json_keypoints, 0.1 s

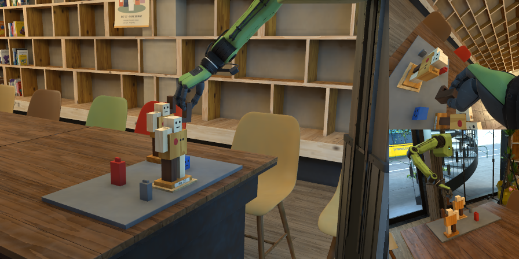R 358 -494 251, 24 -26 -93, 81 58 5, 15, tips 15 29 124, 24 59 125, 6 60 125, -10 43 56. Base. Camera 250 897 470, 6 -98 -21, -100 -6 0
{"arm": {"points": [328.9, -462.2, 363.5, 343.4, -504.0, 250.6, 372.1, -483.6, 252.2], "thumb": [14.9, 29.3, 123.9], "index": [23.6, 59.3, 125.5], "middle": [6.0, 59.7, 125.4], "ring": [-9.9, 42.7, 55.7]}, "base": [0.0, 0.0, 0.000]}

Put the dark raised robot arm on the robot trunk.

{"arm": {"points": [330.2, -448.1, 374.7, 353.0, -481.7, 261.4, 367.5, -467.4, 261.8], "thumb": [17.0, 43.3, 119.9], "index": [22.1, 51.8, 123.3], "middle": [6.3, 53.8, 122.2], "ring": [-9.9, 42.8, 55.6]}}
